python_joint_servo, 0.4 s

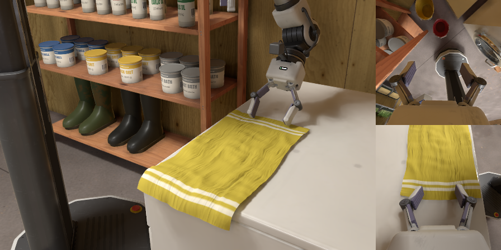R joints 83 1 55 -36 -68 -22, 503 -377 865, -50 -54 -68, -73 68 0, 75. L joints 115 0 95 0 -20 0, 564 248 987, 0 0 -100, 0 -100 0, 96. Torso joints 845. Camera 214 -1146 1252, 12 89 -44, 99 -16 -4
right.servo_j([1.443, 0.022, 0.967, -0.632, -1.180, -0.379])
right.gripper.move(0.075)
left.servo_j([2.012, -0.002, 1.660, -0.001, -0.350, 0.003])
left.gripper.move(0.096)
torso.move(0.845)

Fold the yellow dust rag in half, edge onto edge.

right.servo_j([1.558, 0.021, 1.230, -0.791, -1.088, -0.226])
right.gripper.move(0.074)
left.servo_j([2.015, -0.002, 1.665, 0.000, -0.346, 0.003])
